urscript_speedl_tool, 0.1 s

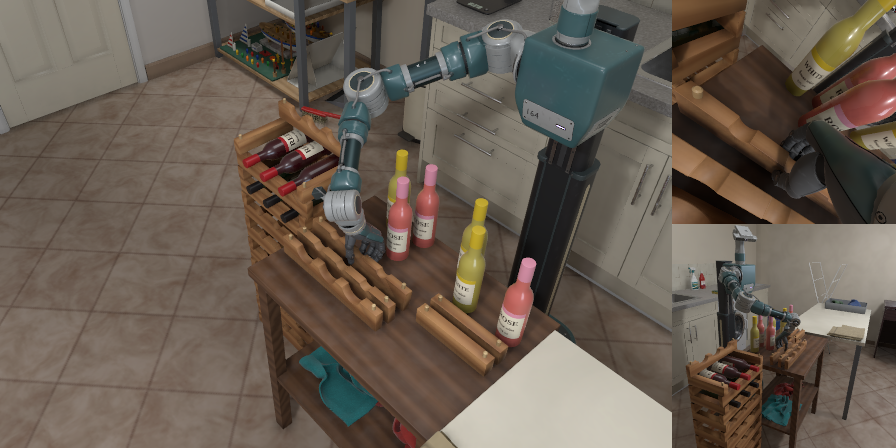R 41 1111 1109, -17 97 -15, 73 23 64, 17, tips 16 33 124, 22 65 125, 4 64 124, -13 70 121, -28 72 109. Base. Camera 1146, -1 67 74, 100 1 0

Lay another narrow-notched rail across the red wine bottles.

speedl(in_tool([0.010, -0.042, -0.167, -0.01, 0.05, 0.21]), a=5)
rq_move(250)
set_thumb([0.000, 0.000, 0.000])
set_index([0.000, 0.000, 0.000])
set_middle([0.000, 0.000, 0.000])
set_ring([0.000, 0.000, 0.000])
set_little([0.000, 0.000, 0.000])
set_base([0.000, 0.000, 0.00])
